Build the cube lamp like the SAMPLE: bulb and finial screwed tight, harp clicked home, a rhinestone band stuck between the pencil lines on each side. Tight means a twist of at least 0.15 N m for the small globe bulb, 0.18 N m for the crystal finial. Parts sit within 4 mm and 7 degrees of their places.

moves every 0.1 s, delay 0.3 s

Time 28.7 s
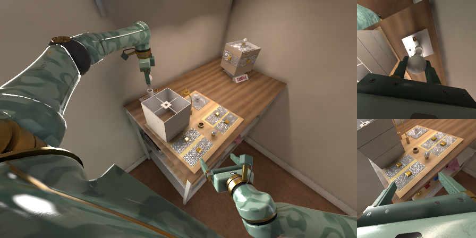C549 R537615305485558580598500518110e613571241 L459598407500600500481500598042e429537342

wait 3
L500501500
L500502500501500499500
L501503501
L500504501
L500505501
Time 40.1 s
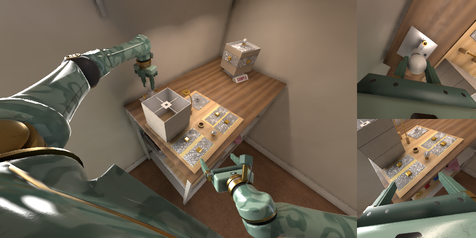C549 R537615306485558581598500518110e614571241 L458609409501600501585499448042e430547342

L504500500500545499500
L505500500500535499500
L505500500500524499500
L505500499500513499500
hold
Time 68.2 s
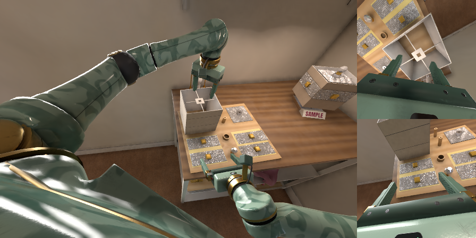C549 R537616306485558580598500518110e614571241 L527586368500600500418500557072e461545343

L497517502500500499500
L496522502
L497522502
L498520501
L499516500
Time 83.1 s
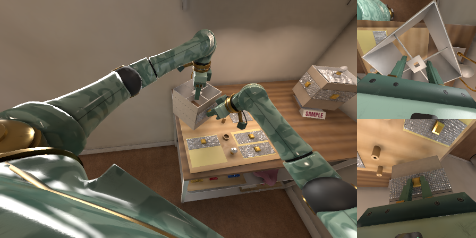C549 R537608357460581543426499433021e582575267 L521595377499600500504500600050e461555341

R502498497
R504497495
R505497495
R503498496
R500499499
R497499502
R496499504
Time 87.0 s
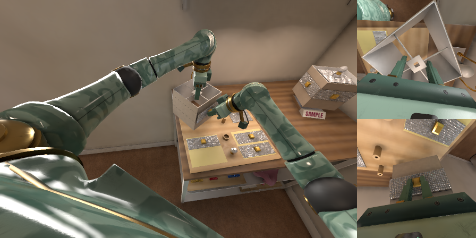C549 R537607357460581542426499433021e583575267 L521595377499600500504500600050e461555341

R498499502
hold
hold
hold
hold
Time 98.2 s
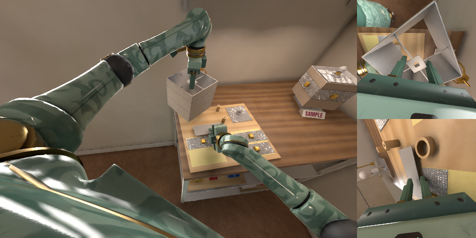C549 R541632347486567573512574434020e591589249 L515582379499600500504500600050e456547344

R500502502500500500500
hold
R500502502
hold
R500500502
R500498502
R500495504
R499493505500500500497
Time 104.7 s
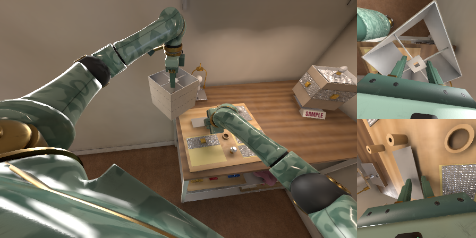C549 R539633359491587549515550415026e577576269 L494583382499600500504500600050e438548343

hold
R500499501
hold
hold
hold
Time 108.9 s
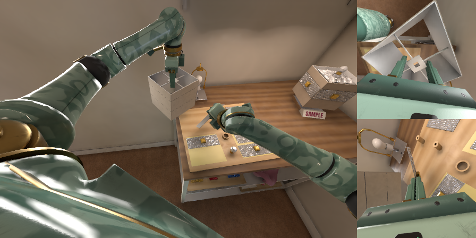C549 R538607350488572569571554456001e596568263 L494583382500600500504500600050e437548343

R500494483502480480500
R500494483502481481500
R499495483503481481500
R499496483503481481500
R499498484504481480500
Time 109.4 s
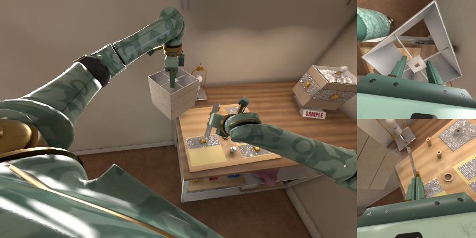C549 R538604341490572569597524490001e603559262 L494583382500600500504500600050e437548343

R499501484505481480500
R498504484505481481500
R498505484505481481500
R498506484506481480500
R498506485506482480500
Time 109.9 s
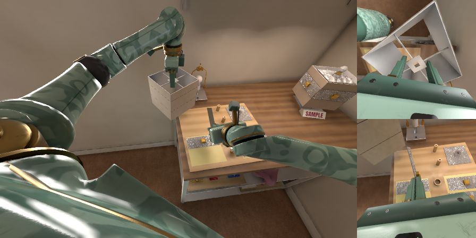C549 R538603332491570571596487525001e606553262 L494583382500600500504500600050e437548343

R498506485506482481500
R498506484505482481500
R498507484506481480500
R497510485506482480500
R497513486507483480500
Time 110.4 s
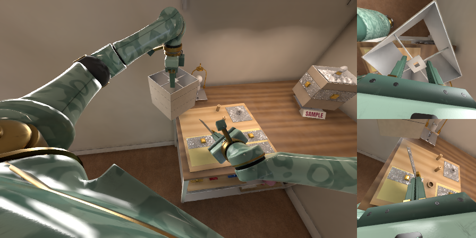C549 R537607324490565575571451552001e608550261 L494583382500600500504500600050e437548343

R497516487508484479500
R498518487508484479500
R498518488507485480500
R498517489507487482500
R498515491506490486500e496514499
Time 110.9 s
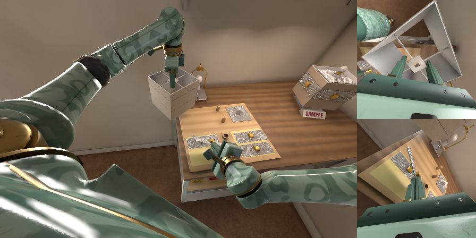C549 R536613317489559580528424559001e606549263 L494583382499600500504500600050e437548343

R498514493504493490500e500518494
R499514496502495494500e500515494
R500513497501497497500e498509498
R500512498e497508499
R500512499500500499500e498511497
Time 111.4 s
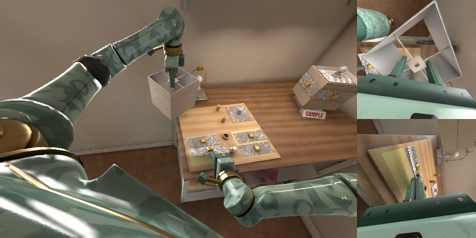C549 R535622312487553584495415553001e604555263 L494583382500600500504500600050e437548343

R500511499e499512495
R500506500
hold
hold
hold
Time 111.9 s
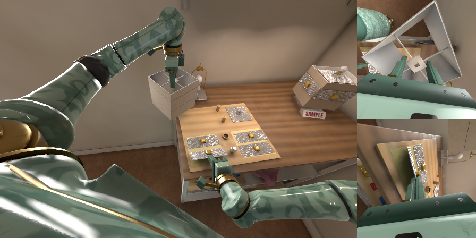C549 R535629312487553584492415553001e603561262 L494583382500600500504500600050e437548343

R500501499
R500503499501500500514
hold
hold
hold
R500499500499500500508
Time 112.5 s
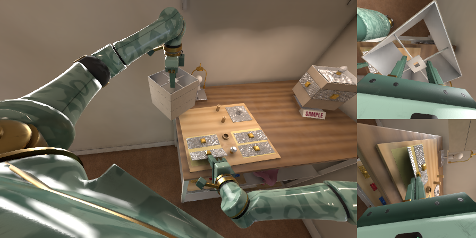C549 R535629312487553584492415552003e603562261 L494583382499600500504500600050e437548343

hold
R500500499500500500500
R500502496
R501503494
R501502490499500501500
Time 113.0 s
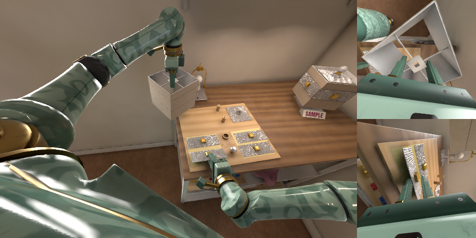C549 R535630312487553584492415553023e603562261 L494583382500600500504500600050e437548343

R501499489498501502503
R501496491498504505500
R501493494497507509500
R501490495496510514500
R501488495496512519505
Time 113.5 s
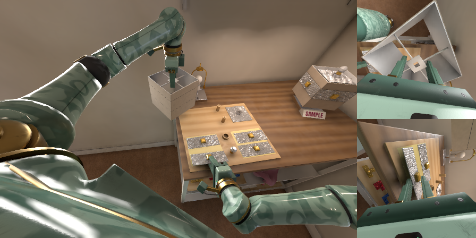C549 R535631309487554583493416554027e604563260 L494583382500600500504500600050e437548343

R501489495495514521500
R500491497495516522503
R499493499496517523500
R500496500497516523503
R500497500498516523500
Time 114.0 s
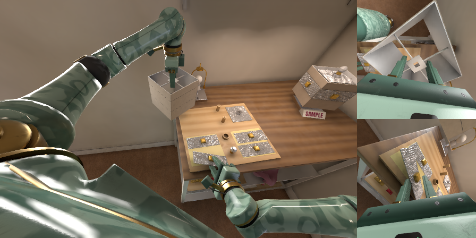C549 R536626306487557581527423558032e608565253 L494583382500600500504500600050e437548343

R500496501498516524503
R499496501497516524500
R500497501497516523500
R500497501497516523500
R500497500497516522504
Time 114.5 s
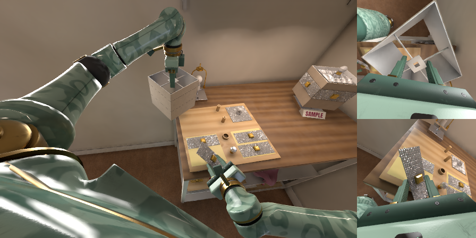C549 R536623306487557581572449547041e610573244 L494583382500600500504500600050e437548343

R500498500497514519500
R499498500498511516500
R499498501499508512500
R500498500499506507500
R500499500499503503500
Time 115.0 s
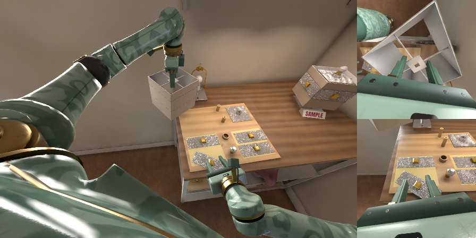C549 R536622307488557581596487524045e609580236 L494583382500600500504500600050e437548343

R500499500
hold
hold
R499499498501504500500
R498499496500510500500
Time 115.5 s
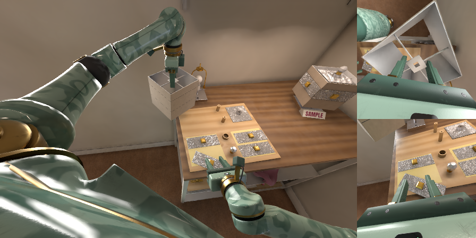C549 R536621307488558581599500515045e608583234 L494583382500600500504500600050e437548343

R497499495500512500500
R498499496500509500500
hold
hold
hold
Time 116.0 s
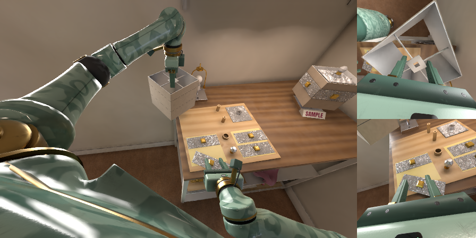C549 R535621306498557582600500502045e604588233 L494583382500600500504500600050e437548343

hold
Re502496505
R499499500e506487515
Re508478525
Re508473530
R500500500500500500500e505472531
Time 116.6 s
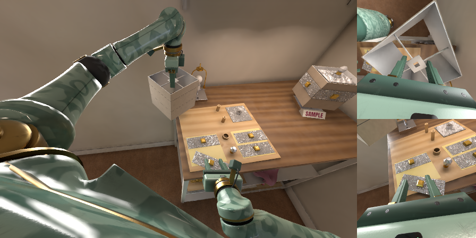C549 R535621305500557582600500500045e602589234 L494583382500600500504500600050e437548343

Re502470532
Re499469532
Re496468531
Re495477523
hold
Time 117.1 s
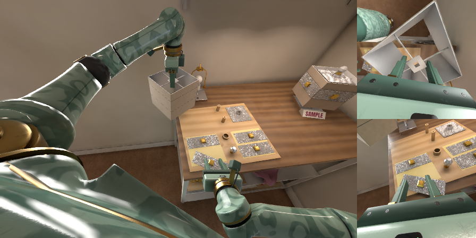C549 R535621306499557582600500501045e605576249 L494583382499600500504500600050e437548343

R500499499
hold
hold
hold
Re498493506
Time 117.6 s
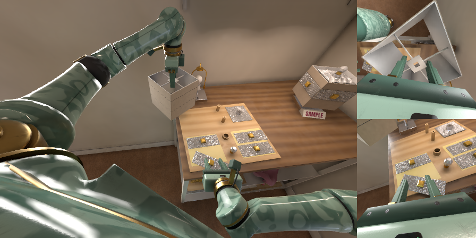C549 R535621305500557582600500500045e603566258 L494583382500600500504500600050e437548343

Re495486513
R500500500e494485514 L502499499
R500503500499503500500e494498506 L509500498
R501506501498506500500e495511498 L518501496
R501508501497507500500 L528503494
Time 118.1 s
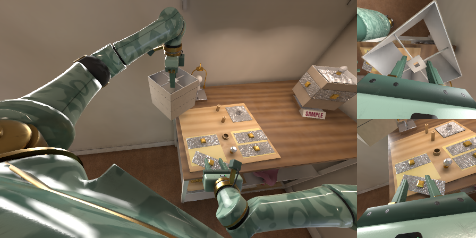C549 R535621305500557582600500500045e602563261 L494583382499600500504500600050e437548343

R501508501497508501500 L533504493
R502508502498509501500 L535504492500500499500
R501509501498509500500 L535504492
R501510501497508500500 L532507492
R502511502497507500500 L526510494
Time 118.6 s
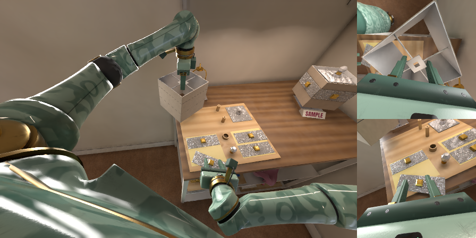C549 R535625306508561579599501489045e599567261 L507585379499600500504500600050e446549343

R502511504498505500500 L517514496
R501512505 L510517497500500499500
R501511506 L504516498
R501509505 L501512498
R501505502 L500506499
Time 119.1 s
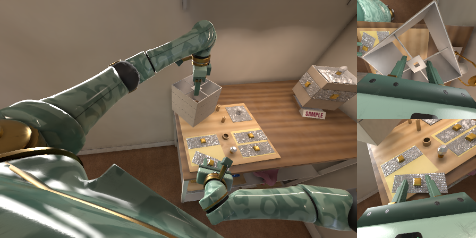C549 R536631308518564575597500476045e595573260 L521590377500600499504500600050e459551342

hold
hold
R499500500500500500460
R499500500500500500460 L499499500
R500500499500500500463
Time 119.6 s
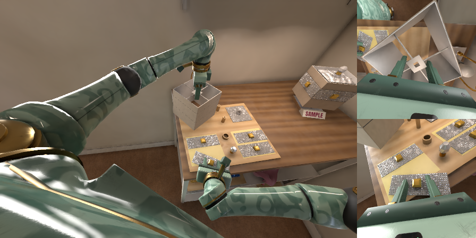C549 R537634310518564575597500477045e594574261 L522595377501600500504500600050e460555341

hold
hold
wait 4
R500492499
R500484499
R499480500
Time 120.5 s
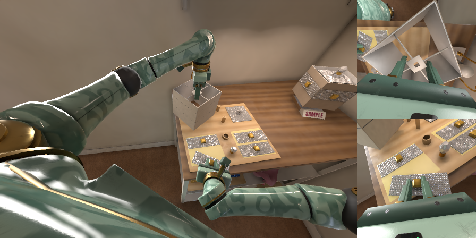C549 R537634310519564575597500476023e594574261 L521595377501600500504500600050e460555341

R499484500
R500491500
hold
hold
hold
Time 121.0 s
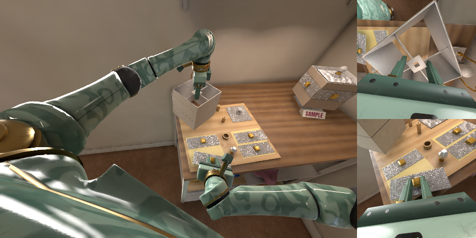C549 R536627310518564575597500477021e595572261 L521595377501600500504500600050e460555341

R500491501499502503500e501495502
R501483504499505506500e503493502
R502483508497510510500
R502488512496514515500
R502490514496517518500
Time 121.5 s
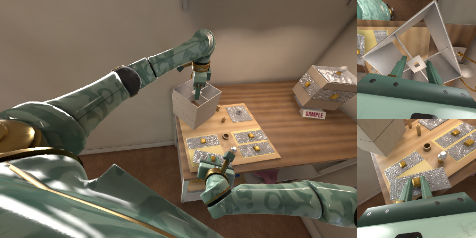C549 R537624310518565574597502475021e596571261 L521595377501600500504500600050e460555341

R503490516496518519500
R502489516495518520500
R502488516495518520500
R502488516495518520500
R502488516495518520500
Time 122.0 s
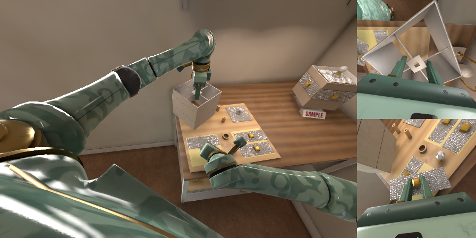C549 R538618318516576563581526448021e597570261 L521595377501600500504500600050e460555341

R502489515495517520500
R501488516496518520500
R501488516496518520500
R501487517495518520500
R501487517495518520500
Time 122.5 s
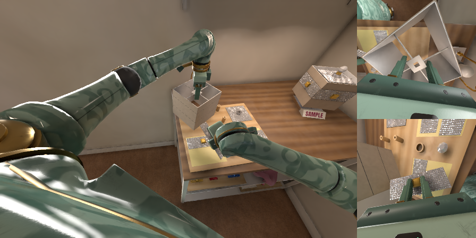C549 R539612326505586551545544422021e598569261 L521595377501600500504500600050e460555341

R500488516495518520500
R501488516495518520500
R501487517495518520500
R500488518496518520500
R500490518496518520500
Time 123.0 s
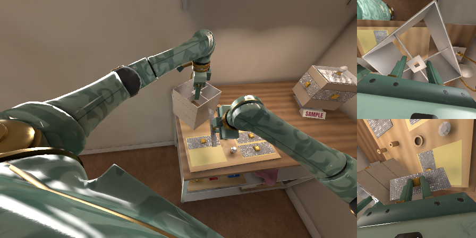C549 R539606336488589543499544410021e597568262 L521595377501600500504500600050e460555341

R501491518495518520500
R501491517495518520500
R501493517496518520500
R501494517496518519500
R501496515496515516500
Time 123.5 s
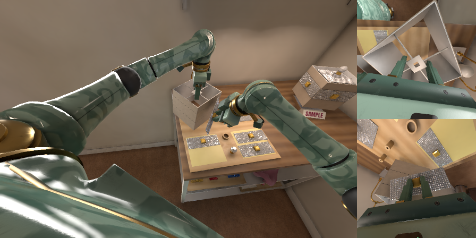C549 R540600346469586542455526414021e596568263 L521595377501600500504500600050e460555341

R501497513497512513500
R501498509498509510500
R500499505499506507500
R500499502
R500499500500501501500
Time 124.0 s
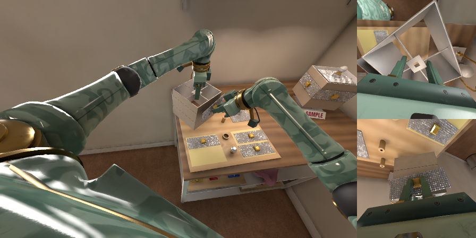C549 R540598354457578546429501430021e593570264 L521595377501600500504500600050e460555341

hold
hold
R498507500
R496515501499501500500
R495519501
R495518501500501500500
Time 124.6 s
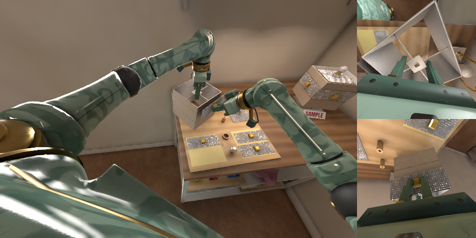C549 R540598355455576547426497433021e592571264 L521595377501600500504500600050e460555341

R495514502500501500500
R494508504
R495503505
R495500505
R496499504
